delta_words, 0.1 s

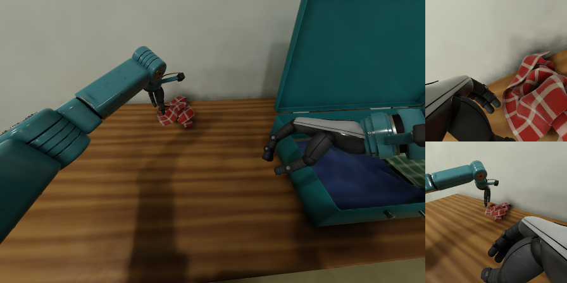R 125 243 181, -61 77 -21, -32 0 95, 20, tips 15 29 124, 21 64 125, 4 65 125. L -216 342 533, 0 100 0, 54 0 -84, 55, tips 15 -12 124, 21 -81 125, 4 -81 125. Base. Head 0 46. Camera 420, 0 72 70, 100 0 0

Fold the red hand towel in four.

R right 0 tipaway 0 open 1t500500501i500501500m500501500 L left 1 down 6 away 1 tipaway 0t500500500i500499500 B500500500 E500500
